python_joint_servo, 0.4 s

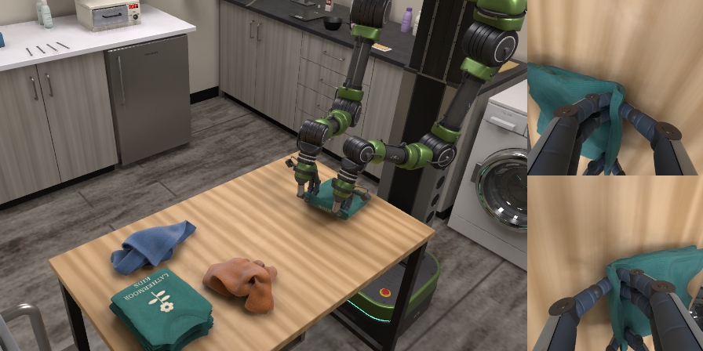R joints -19 14 94 -2 -82 -166, 532 -51 859, -25 5 -97, -96 -11 25, 3, tips 0 -11 145, 12 9 147, -12 9 147. L joints -18 10 100 -8 -84 -152, 514 72 858, -23 -12 -97, 96 16 -25, 4, tips 0 11 145, 12 -10 147, -12 -9 148. Torso joints 637. Base. Camera 1634 789 1851, -60 -58 -56, -72 70 5
right.servo_j([-0.331, 0.239, 1.647, -0.035, -1.431, -2.891])
right.gripper.move(0.003)
right.move_thumb(0.000, -0.011, 0.145)
right.move_index(0.012, 0.009, 0.147)
right.move_middle(-0.012, 0.009, 0.147)
left.servo_j([-0.312, 0.167, 1.742, -0.145, -1.474, -2.649])
left.gripper.move(0.004)
left.move_thumb(0.000, 0.011, 0.145)
left.move_index(0.012, -0.010, 0.147)
left.move_middle(-0.012, -0.009, 0.148)
torso.move(0.637)
base.move(0.000, 0.000, 0.000)

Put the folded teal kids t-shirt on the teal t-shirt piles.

right.servo_j([-0.343, 0.196, 1.827, -0.048, -1.512, -2.887])
right.gripper.move(0.000)
right.move_thumb(0.000, 0.008, 0.136)
right.move_index(0.012, -0.007, 0.140)
right.move_middle(-0.012, -0.007, 0.140)
left.servo_j([-0.340, 0.130, 1.912, -0.180, -1.552, -2.640])
left.gripper.move(0.000)
left.move_thumb(0.000, -0.006, 0.137)
left.move_index(0.012, 0.006, 0.140)
left.move_middle(-0.012, 0.008, 0.140)
